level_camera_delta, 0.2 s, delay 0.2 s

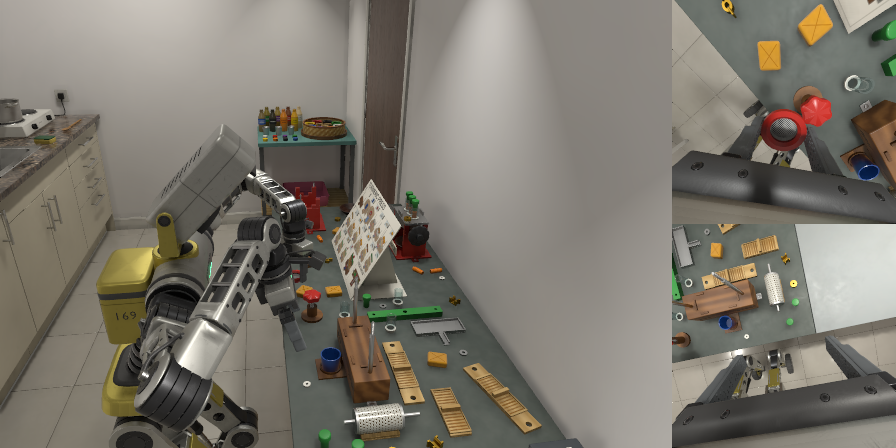R -66 580 760, 29 96 5, 16 0 -99, 110. L -110 772 1256, 0 100 0, 76 0 -65, 57. Base. Camera 911, 1 43 90, 100 -2 0

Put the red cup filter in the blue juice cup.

L500500500500500500497 B500500472
